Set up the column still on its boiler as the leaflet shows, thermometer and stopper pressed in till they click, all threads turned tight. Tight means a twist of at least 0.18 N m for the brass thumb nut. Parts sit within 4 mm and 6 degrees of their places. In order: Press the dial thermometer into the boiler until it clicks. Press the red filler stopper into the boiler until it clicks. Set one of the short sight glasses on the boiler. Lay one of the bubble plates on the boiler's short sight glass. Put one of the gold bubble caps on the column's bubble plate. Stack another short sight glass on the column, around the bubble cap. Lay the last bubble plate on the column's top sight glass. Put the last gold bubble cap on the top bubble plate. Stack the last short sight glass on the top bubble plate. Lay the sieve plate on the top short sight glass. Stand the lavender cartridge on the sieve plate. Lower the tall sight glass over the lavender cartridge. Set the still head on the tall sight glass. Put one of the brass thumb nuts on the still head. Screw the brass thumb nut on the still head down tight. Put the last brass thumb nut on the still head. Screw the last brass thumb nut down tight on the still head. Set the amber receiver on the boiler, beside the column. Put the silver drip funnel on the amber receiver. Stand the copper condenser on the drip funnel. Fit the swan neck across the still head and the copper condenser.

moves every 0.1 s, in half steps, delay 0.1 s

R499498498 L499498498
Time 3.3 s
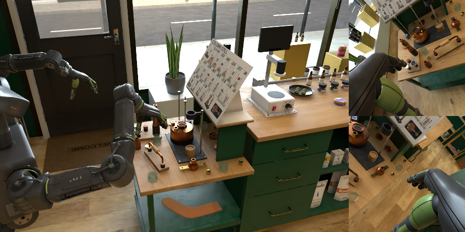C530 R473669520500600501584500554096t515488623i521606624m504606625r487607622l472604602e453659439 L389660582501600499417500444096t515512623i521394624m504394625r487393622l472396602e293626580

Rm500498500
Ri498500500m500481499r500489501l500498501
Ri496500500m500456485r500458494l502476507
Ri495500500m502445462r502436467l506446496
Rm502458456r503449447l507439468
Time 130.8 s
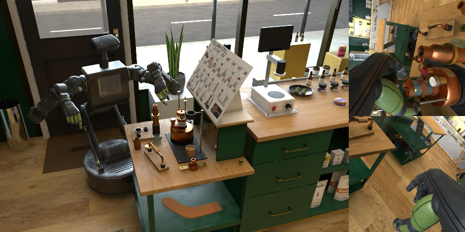C530 R363721609511598486562482424040t515509624i515585625m506543574r490540566l478540560e289728652 L484708658552584483522506597037t515490625i515419625m507456574r490460566l479461560e495721732

L477528582506530520500t500490500i500505500e530524576
L475528583507530522500i500505500
L476530580509532521500t500497500i500505500
L476530580510532520500i500502500
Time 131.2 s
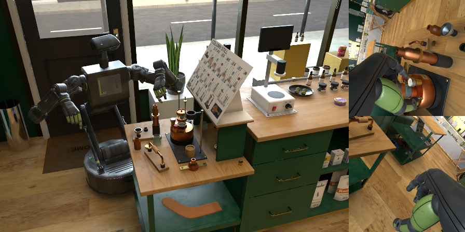C530 R363721609511598486562482424040t515509624i515585625m506543574r490540566l478540560e289728652 L478714675535591476543507590025t515481625i515425625m507456574r490460566l479461560e500727748

L476532580510532520500t500493499i500508499m500500499r500500499l500500499
L475532578512532518500t500496499i500504499r499500500l500500499
L475530578512532518500t499500500i499500500m499500500l500500501
L475530576514532517500t500503500i500497500r500500501l500500501e501516568
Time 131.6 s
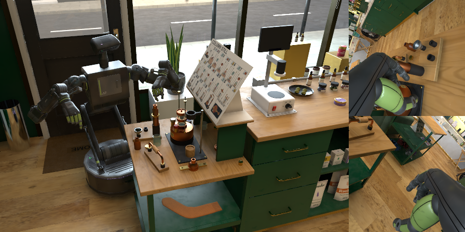C530 R363721609511598486562482424040t515509624i515585625m506543574r490540566l478540560e289728652 L472721691517596477563508578019t515477624i515429625m506456574r490460566l479461559e501733762

L475528568514530515500i500497501m500500501e503504570
L478526562513526513500e499502558
L484520549509520511500e496508541
L487514535508516509500
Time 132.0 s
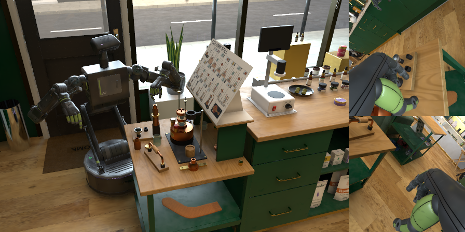C530 R363721609511598486562482424040t515509624i515585625m506543574r490540566l478540560e289728652 L467726703505598482575508566023t515479624i515426626m506456574r490460566l479461560e501734773

L493508519
hold
hold
hold
hold
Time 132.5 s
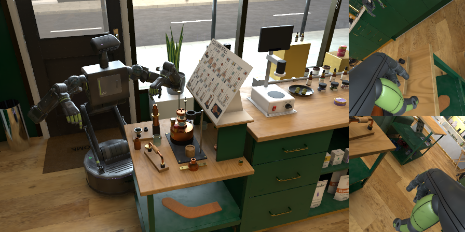C530 R363721609511598486562482424040t515509624i515585625m506543574r490540566l478540560e289728652 L466728707501599484578509562023t515479624i515426626m506456574r490460566l479461560e500735776

hold
R501498502
L499500498
hold
R500500500
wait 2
B501496503
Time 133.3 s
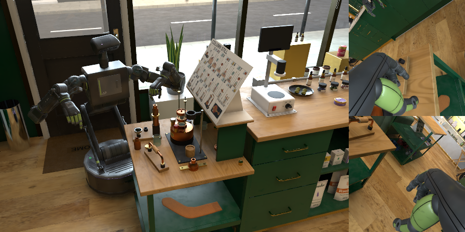C530 R363721609511598486562482424040t515509624i515585625m506543574r490540566l478540560e289728652 L466728706501599484578509562023t515480624i515426626m506456574r490460566l479461560e500735776

B503489507
L497498499 B505480513
B506472518
B508464522
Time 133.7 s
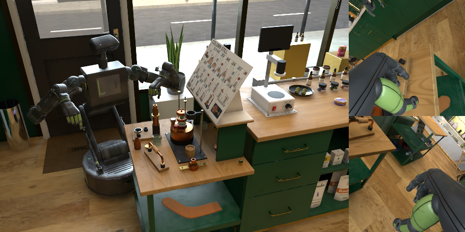C530 R363720605511598486564482426040t515509624i515585625m506543574r490540566l478540560e286728644 L463728705502599484576509565023t515480624i515426626m506456574r490460566l479461560e494735775

B510457526
B513451531
B514446535
B515441538
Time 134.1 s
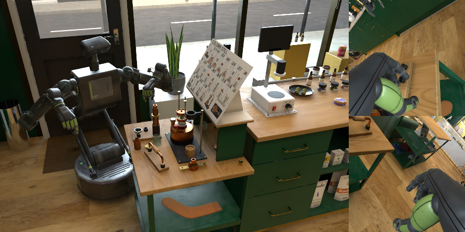C530 R361720591512598487570482431040t515509624i515585625m506543574r490540566l478540560e281728622 L452728699503599484570509571023t515480624i515426626m506456574r490460566l479461560e476735771

L499498498 B516437540
B518434542
B518433543
B518432544
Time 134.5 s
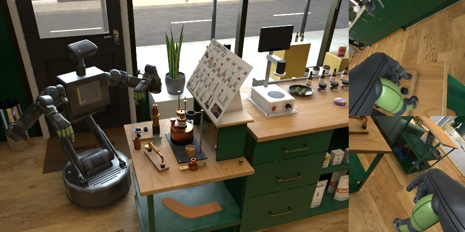C530 R360721570514598489578482440040t515509624i515585625m506543574r490540566l478540560e278728591 L438728689505599485561509579023t515480624i515426626m506456574r490460566l479461560e452735763

B518431544
B518432543
B517434542
B517437541
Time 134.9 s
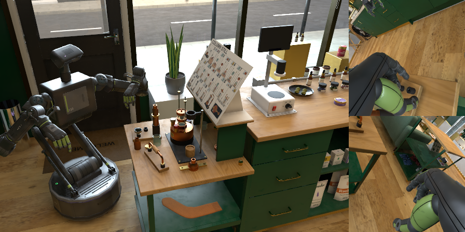C530 R362721548515598491585482451040t515509624i515585625m506543574r490540566l478540560e278728558 L424728676507599486550509586023t515480624i515426626m506456574r490460566l479461560e429735752

B515442538
B514446535
B512452531
B511458527
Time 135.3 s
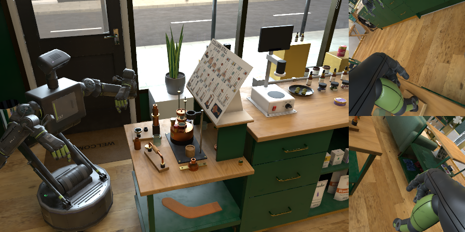C530 R367721531516598493590482461040t515509624i515585625m506543574r490540566l478540560e282728532 L414728664509599487540509591023t515480624i515426626m506456574r490460566l479461560e411735741

B508465522
B506472517
B504481512
B503489507
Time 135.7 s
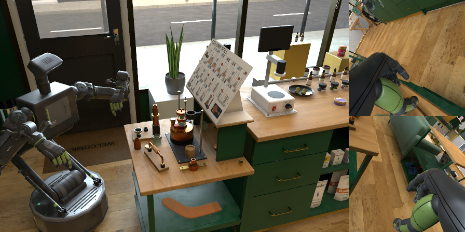C530 R370721521516598494592483466040t515509624i515585625m506543574r490540566l478540560e285728520 L409728657509599487535509593023t515480624i515426626m506456574r490460566l479461560e404735735

B502495503
B504494505
B508487511
B513478519
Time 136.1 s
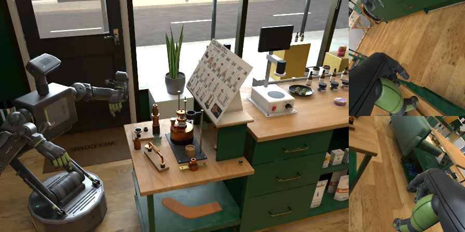C530 R372720519517598494593482468040t515509624i515585625m506543574r490540566l478540560e288728514 L408728656510599487533509594023t515480624i515426626m506456574r490460566l479461560e401735732

B518470526
B523463532
B527457537
B530452542
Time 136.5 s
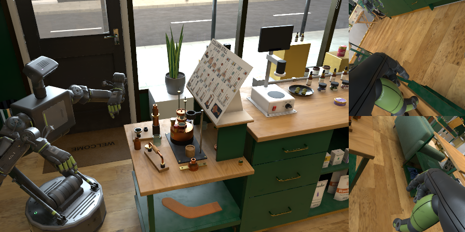C530 R381720510517598495595482475040t515509624i515585625m506543574r490540566l478540560e296728501 L408728649511599488526509596023t515480624i515426626m506456574r490460566l479461560e396735725

R502500499 B532448545
B535445548
B537443550
B538441552
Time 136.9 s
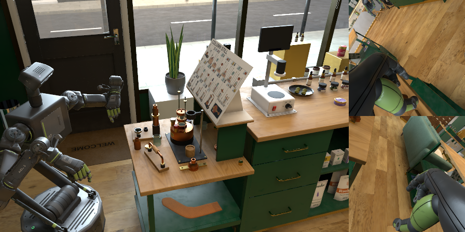C530 R403720494518598498598482489040t515509624i515585625m506543574r490540566l478540560e325728468 L409727635512599490511509599023t515480624i515426626m506456574r490460566l479461560e384735706

B537442551
B536443550
B535445548
B533449545
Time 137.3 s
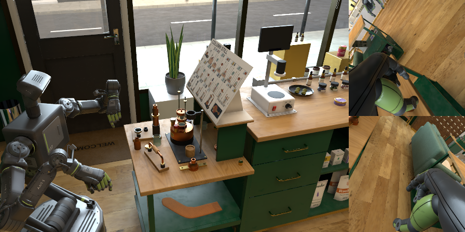C530 R425721482518598500598482503040t515509624i515585625m506543574r490540566l478540560e346728449 L411728622513599492498509600023t515480624i515426626m506456574r490460566l479461560e378735692

B530452542
B526458537
B522465531
B517472524
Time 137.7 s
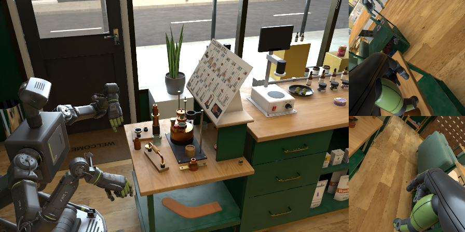C530 R449721473517598503597483516040t515509624i515585625m506543574r490540566l478540560e378728429 L416728610514599494484509598023t515480624i515426626m506456574r490460566l479461560e372735674

B512479517
B507487511
hold
B502496503
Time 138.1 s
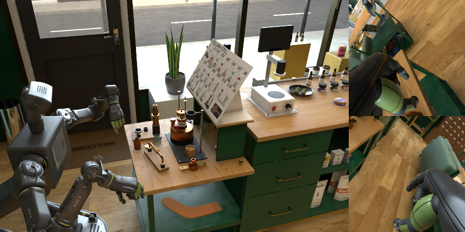C530 R458721471517598504596483521040t515509624i515585625m506543574r490540566l478540560e386728424 L418728606515599494480509598023t515480624i515426626m506456574r490460566l479461560e371735669

B503490506
B505481511
B507473515
B509465519
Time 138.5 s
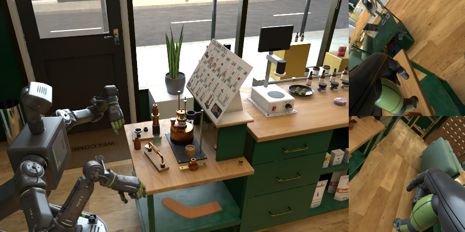C530 R461720469517598504596482523040t515509624i515585625m506543574r490540566l478540560e391728419 L418728604515599494477509597023t515480624i515426626m506456574r490460566l479461560e370735663

B511459523
B513454527
B514449529
B516443533
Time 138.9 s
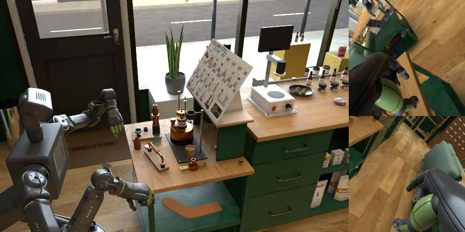C530 R472720460517598505594482530040t515509624i515585625m506543574r490540566l478540560e407728404 L419728591515599495471509595023t515480624i515426626m506456574r490460566l479461560e367735646

B517440535
B518436537
B519433538
B520431540
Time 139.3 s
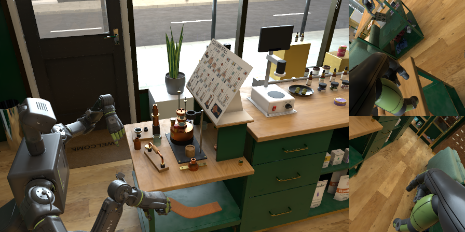C530 R489720449516598507590482540040t515509624i515585625m506543574r490540566l478540560e432728386 L423728574516599497461509591023t515480624i515426626m506456574r490460566l479461560e365735622

B520431540
B520432539
B520432539
B519433539
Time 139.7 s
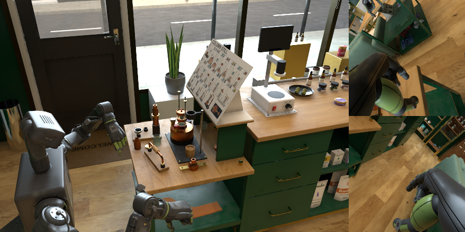C530 R510721438515598509585482550040t515509624i515585625m506543574r490540566l478540560e460728370 L429728555516599499450509586023t515480624i515426626m506456574r490460566l479461560e366735596

B518435537
B517439535
B516443532
B515448530
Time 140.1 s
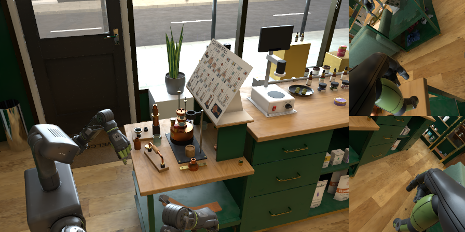C530 R530721431514598511579482559040t515509624i515585625m506543574r490540566l478540560e487728358 L437727538516599501441509580023t515480624i515426626m506456574r490460566l479461560e370735573

B513454527
B511461523
B509466519
B507473515
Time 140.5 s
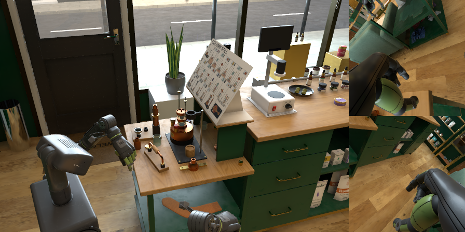C530 R545721428513598512574482565040t515509624i515585625m506543574r490540566l478540560e506728352 L444728527516599502435509575023t515480624i515426626m506456574r490460566l479461560e373735558

B505480511
B503488507
hold
B504498503
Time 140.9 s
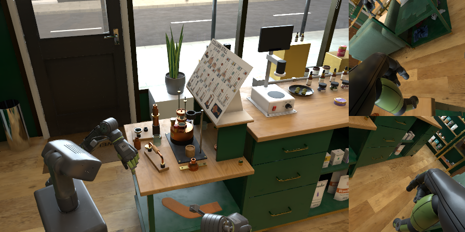C530 R550721426513598512572483567040t515509624i515585625m506543574r490540566l478540560e512728350 L447728523515599503433509573023t515480624i515426626m506456574r490460566l479461560e375735553

B511495507
B518490513
B525486517
B532482521
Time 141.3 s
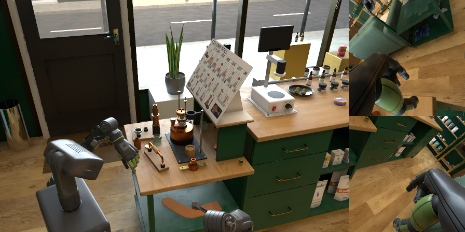C530 R555720431513598512570482569040t515509624i515585625m506543574r490540566l478540560e523728354 L449728525516599503431509571023t515480624i515426626m506456574r490460566l479461560e379735552

B539479526
B544476531
B549474533
B554472536
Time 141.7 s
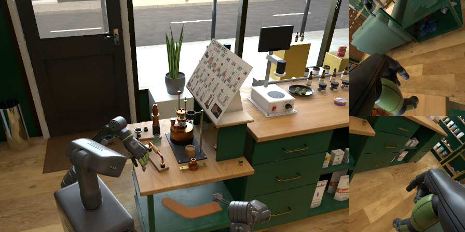C530 R575720445512598513564482575040t515509624i515585625m506543574r490540566l478540560e550728367 L461728529516599504425509566023t515480624i515426626m506456574r490460566l479461560e389735551

B557471538
B560469541
B562468542
B563467543
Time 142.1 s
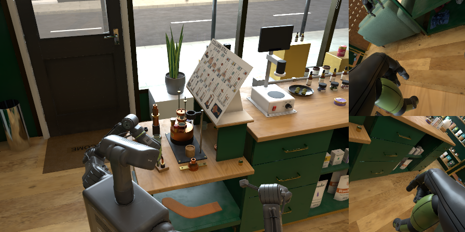C530 R596721464510598514556482581040t515509624i515585625m506543574r490540566l478540560e576728382 L475728537515599506419509558023t515480624i515426626m506456574r490460566l479461560e399735551

B563467543
B562468542
B562468542
B559469540
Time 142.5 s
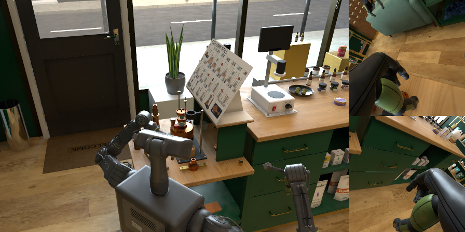C530 R624721496508598516544482588040t515509624i515585625m506543574r490540566l478540560e619728414 L493728550514599508411509545023t515480624i515426626m506456574r490460566l479461560e417735554

B555471538
B552473536
B547475532
B542478528
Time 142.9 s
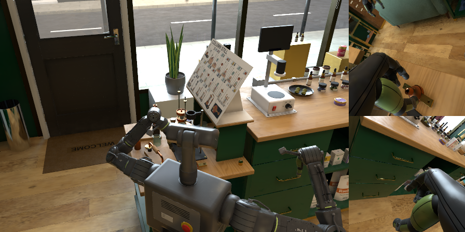C530 R641721523506598516534483592040t515509624i515585625m506543574r490540566l478540560e644728440 L505728562513599509407509535023t515480624i515426626m506456574r490460566l479461560e429735557

B535481524
B528484520
B522488515
B515492510
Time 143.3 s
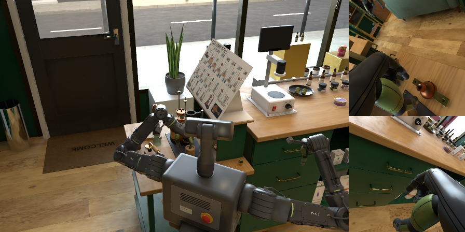C530 R650721540505598517528483595040t515509624i515585625m506543574r490540566l478540560e658728456 L512728570512599510405509529023t515480624i515426626m506456574r490460566l479461560e435735559

B507496505
hold
hold
hold
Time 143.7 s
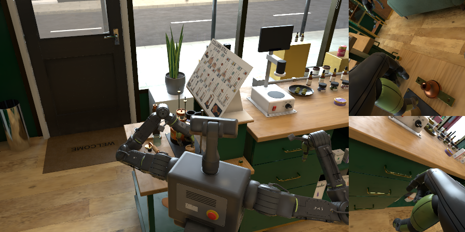C530 R652721543505598517526483595040t515509624i515585625m506543574r490540566l478540560e660728458 L513728571512599510404509527023t515480624i515426626m506456574r490460566l479461560e436735559

hold
hold
hold
hold
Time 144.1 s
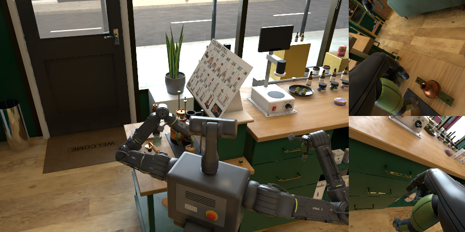C530 R652721543505598517526482595040t515509624i515585625m506543574r490540566l478540560e660728458 L513728571512599510404509527023t515480624i515426626m506456574r490460566l479461560e436735559

hold
Le478476493
Le461456485
Le456448481
Le464448481
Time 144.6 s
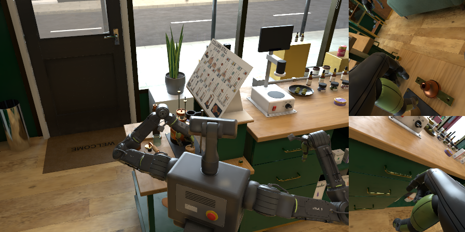C530 R652721543505598517526482595040t515509624i515585625m506543574r490540566l478540560e660728458 L513728571512599510404509527023t515480624i515426626m506456574r490460566l479461560e430728557

Le469454482
hold
Le491486494
hold
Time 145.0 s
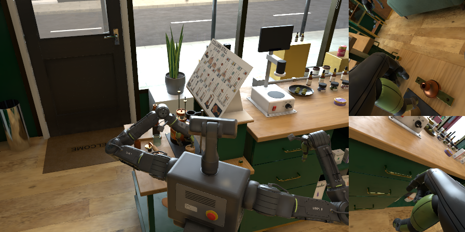C530 R652721543505598517526482595040t515509624i515585625m506543574r490540566l478540560e660728458 L513728571512599511404509527023t515480624i515426626m506456574r490460566l479461560e426722554

hold
hold
L523494485501500502500i500501500
L550490467502498506500
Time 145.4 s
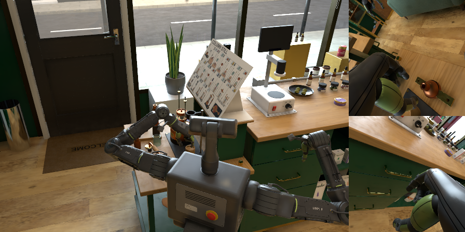C530 R652721543505598517526482595040t515509624i515585625m506543574r490540566l478540560e660728458 L513728571512599510404509527023t515480624i515426626m506456574r490460566l479461560e427722556

L570488454503498508500
L580486450504496507500
L589488449504494507500
L594494453504492507500
